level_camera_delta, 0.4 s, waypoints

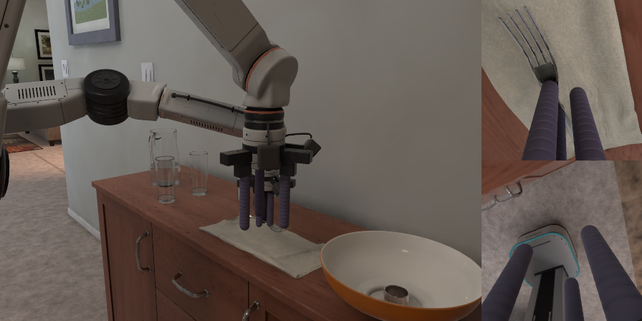R 37 256 630, 0 100 0, 91 0 -41, 59. L 61 402 969, -1 100 -1, -85 -1 -53, 16. Camera 457, 0 24 97, 100 0 0

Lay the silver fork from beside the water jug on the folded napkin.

R500500500 L503536496501497499495
